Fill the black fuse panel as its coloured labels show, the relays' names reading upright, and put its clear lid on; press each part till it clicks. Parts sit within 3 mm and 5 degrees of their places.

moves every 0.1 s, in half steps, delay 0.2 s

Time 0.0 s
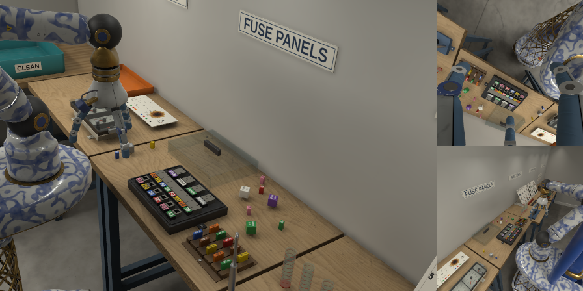C528 R447632501500600500440500580142t500418647i571541647m429541647e366572497

hold
B501496499
B504485497
B507471494
B510460491
B512454489
B512454490
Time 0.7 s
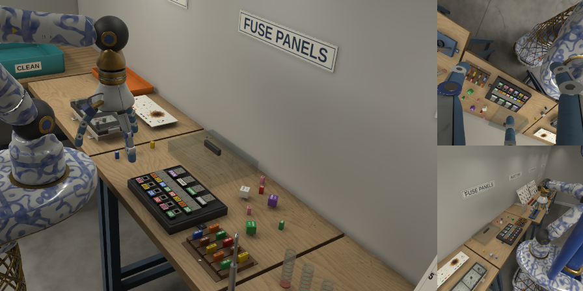C528 R453632495500600500441500581142t500418647i571541647m429541647e371572493

B510459491
B508469493
B505482496
hold
hold
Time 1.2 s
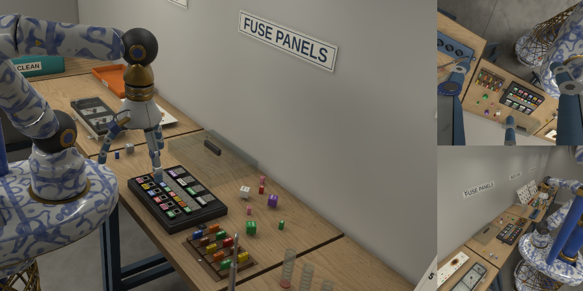C528 R469632478499600500443500582142t500418647i571541647m429541647e387572478

hold
hold
hold
hold
Rt500505500i495497500m505497500
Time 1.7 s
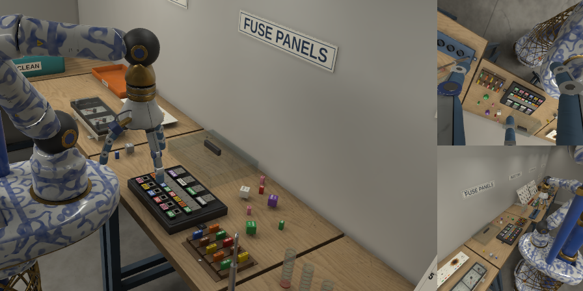C528 R469632478500600500443500582142t500418647i571541647m429541647e388572478

Rt500512503i486492503m514492503
Rt500535507i470483506m530483506
Rt500544505i470483504m530483504
Rt500539501i470483500m530483500
Rt500525497i472484496m528484496
Rt500515495i480488495m520488495
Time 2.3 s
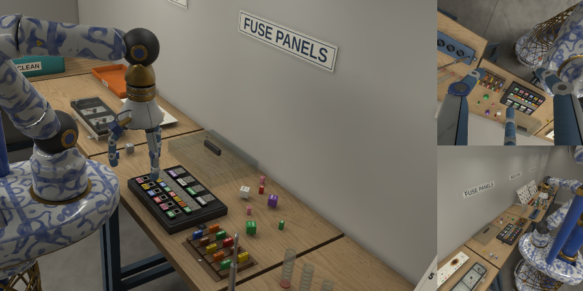C528 R469632478500600500443500582075t500458653i541524652m459524652e388572478

Rt500510495
hold
hold
hold
R511490511
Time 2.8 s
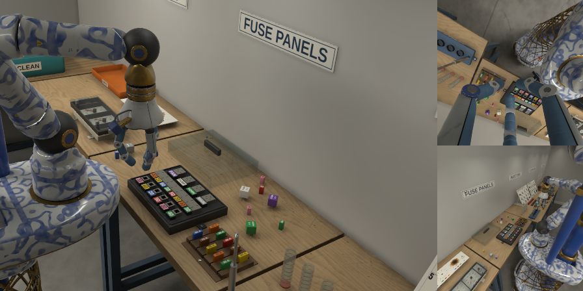C528 R469632478500600500443500582024t500481647i517510647m483510647e388572478

R527482526
R548482547
R564486563
R573492570
R575496572
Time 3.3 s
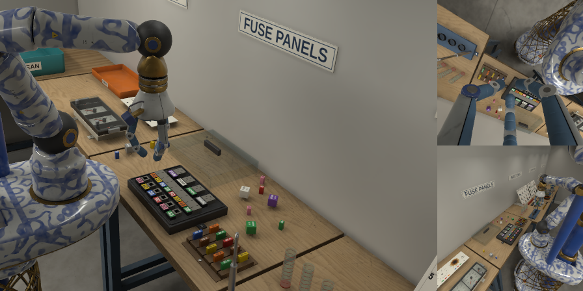C528 R478629487499600500443500582023t500481647i517510647m483510647e398567482

R573502572
R573510572
R568528567
R565548561e571504515
R556566550
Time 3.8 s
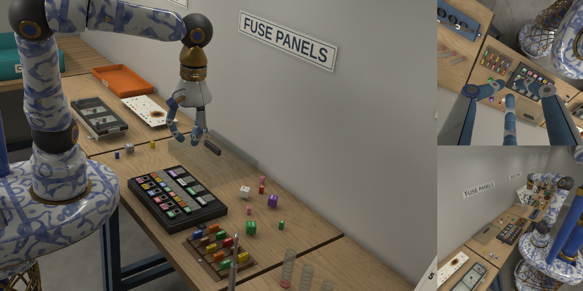C528 R498631507499600499443500583023t500481647i517510647m483510647e418561496

R545580540
R536592535
R529598528
R521602521
R516602514e552528485
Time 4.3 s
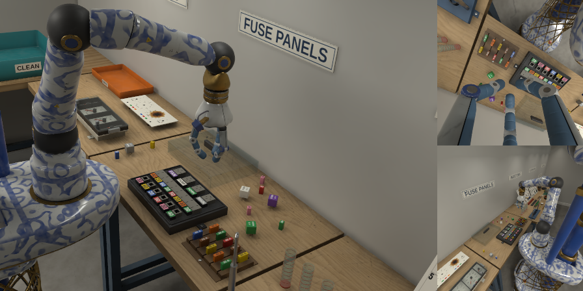C528 R509653518499600499443500582023t500481647i517510647m483510647e437567491

R513604512e552530489
R509606509
R505608507
R505606505
R502596502
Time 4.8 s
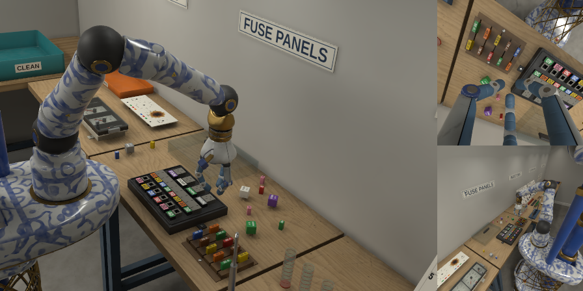C528 R512681521499600500443500582023t500481647i517510647m483510647e452577487

R500588500e542534500
R500568500e534526502
R500548502e525526495
R500524500e511516491
Re503506496
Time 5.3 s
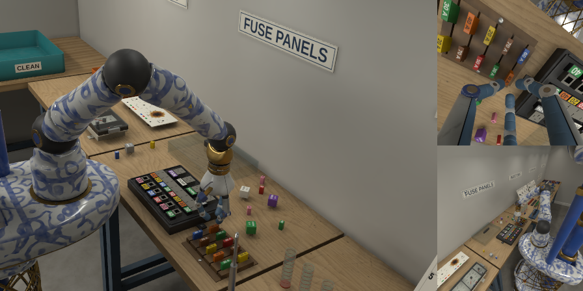C528 R513702522499600500443500582023t500481647i517510647m483510647e463586486

hold
hold
R496500497
R492504497
R494512497
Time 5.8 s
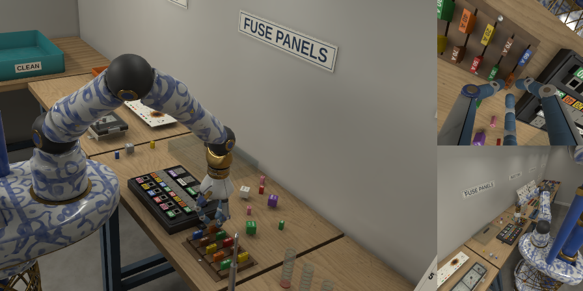C528 R513703521500600500443500582023t500481647i517510647m483510647e463587485

R498518498498502500500
R500518500
R500516500500500500500e507514491
Re504512488
R500502500
